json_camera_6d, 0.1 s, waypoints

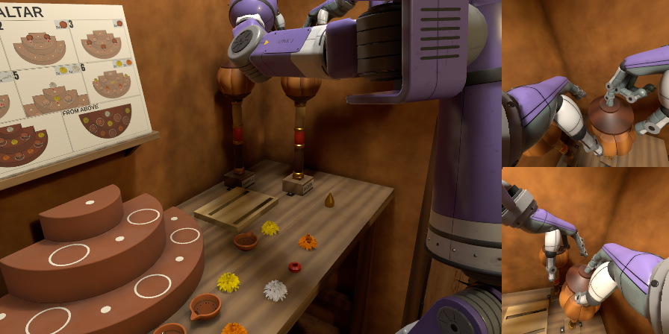R 170 -371 1099, -38 89 26, -40 -41 82, 28, tips 15 17 124, 15 77 125, 6 43 75, -10 40 66. L 103 -368 1126, 40 83 39, 7 40 -91, 96, tips 15 13 123, 24 -103 125, 6 -107 125, -10 -40 66. Base. Camera 562, -2 -93 -37
{"right": {"position": [0.170, -0.371, 1.099], "rotation": [-0.831, -0.206, -0.516, -0.404, -0.413, 0.816], "gripper": 0.028, "thumb": [0.015, 0.017, 0.124], "index": [0.015, 0.077, 0.125], "middle": [0.006, 0.043, 0.075], "ring": [-0.010, 0.040, 0.066]}, "left": {"position": [0.103, -0.368, 1.126], "rotation": [0.912, -0.396, -0.105, 0.069, 0.402, -0.913], "gripper": 0.096, "thumb": [0.015, 0.013, 0.123], "index": [0.024, -0.103, 0.125], "middle": [0.006, -0.107, 0.125], "ring": [-0.010, -0.040, 0.066]}, "base": [0.000, 0.000, 0.000]}

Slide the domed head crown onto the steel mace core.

{"right": {"position": [0.170, -0.371, 1.098], "rotation": [-0.831, -0.207, -0.516, -0.404, -0.413, 0.816], "gripper": 0.028, "thumb": [0.015, 0.017, 0.124], "index": [0.014, 0.077, 0.125], "middle": [0.006, 0.044, 0.074], "ring": [-0.010, 0.040, 0.067]}, "left": {"position": [0.134, -0.361, 1.133], "rotation": [0.910, -0.402, -0.102, 0.075, 0.403, -0.912], "gripper": 0.096, "thumb": [0.015, 0.012, 0.123], "index": [0.023, -0.106, 0.124], "middle": [0.006, -0.106, 0.125], "ring": [-0.010, -0.041, 0.065]}, "base": [0.000, 0.000, 0.000]}
